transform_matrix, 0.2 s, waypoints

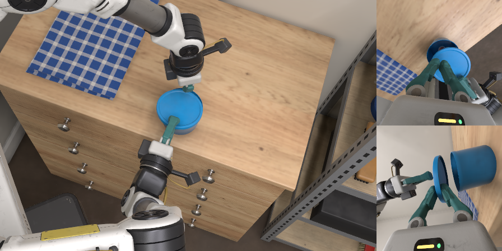R 491 14 108, 71 71 0, 0 0 -100, 2. L 552 74 143, 9 -2 -100, -24 -97 0, 0. Camera 275 -356 1078, 23 33 -91, 90 -43 7
right matrix: 0.708 0.000 0.707 0.491 -0.707 -0.002 0.708 0.014 0.002 -1.000 -0.001 0.108; gripper: 0.002
left matrix: 0.966 -0.242 0.088 0.552 -0.241 -0.970 -0.020 0.074 0.091 -0.002 -0.996 0.143; gripper: 0.000

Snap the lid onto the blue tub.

right matrix: 0.707 0.000 0.707 0.491 -0.707 -0.002 0.707 0.013 0.002 -1.000 -0.002 0.093; gripper: 0.000
